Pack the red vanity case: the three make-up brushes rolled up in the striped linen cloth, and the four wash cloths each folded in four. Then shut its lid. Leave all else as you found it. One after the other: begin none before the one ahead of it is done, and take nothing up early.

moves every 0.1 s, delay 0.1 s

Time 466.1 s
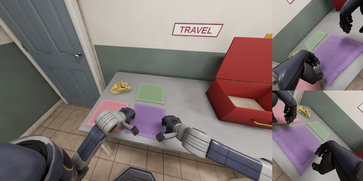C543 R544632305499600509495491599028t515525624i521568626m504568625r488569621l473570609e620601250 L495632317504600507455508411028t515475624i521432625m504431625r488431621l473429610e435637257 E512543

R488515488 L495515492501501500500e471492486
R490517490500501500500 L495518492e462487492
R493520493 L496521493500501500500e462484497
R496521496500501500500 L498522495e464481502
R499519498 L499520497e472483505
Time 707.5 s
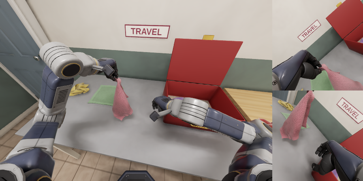C542 R532607320496599513475486596032t515523624i521570625m504571625r488570621l472572609e614589281 L477567343512594532467534412000t514461624i521447626m502451626r487453622l472451609e414588300 E500542

hold
hold
hold
hold
hold
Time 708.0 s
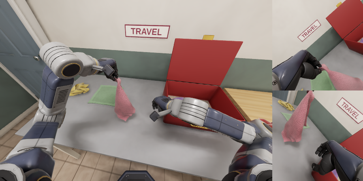C542 R532607320496599513475486596032t515523624i521570625m504571625r488570621l472572609e614589281 L477567343512594532467534412000t514461624i521447626m502451626r487453622l472451609e414588300 E500542

hold
hold
hold
hold
hold
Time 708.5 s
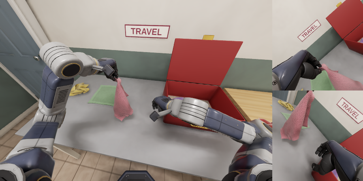C542 R532607320496599513475486596032t515523624i521570625m504571625r488570621l472572609e614589281 L477567343512594532467534412000t514461624i521447626m502451626r487453622l472451609e414588300 E500542

hold
hold
hold
hold
hold
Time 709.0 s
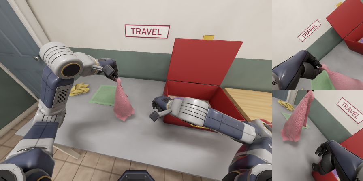C542 R532607320496599513475486596032t515523624i521570625m504571625r488570621l472572609e614589281 L477567343512594532467534412000t514461624i521447626m502451626r487453622l472451609e414588300 E500542

hold
hold
hold
hold
hold
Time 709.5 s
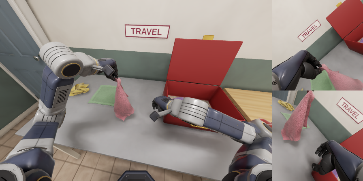C542 R532607320496599513475486596032t515523624i521570625m504571625r488570621l472572609e614589281 L477567343512594532467534412000t514461624i521447626m502451626r487453622l472451609e414588300 E500542

hold
hold
hold
hold
hold
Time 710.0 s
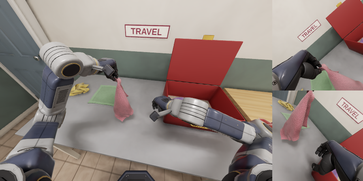C542 R532607320496599513475486596032t515523624i521570625m504571625r488570621l472572609e614589281 L477567343512594532467534412000t514461624i521447626m502451626r487453622l472451609e414588300 E500542

hold
hold
hold
hold
hold
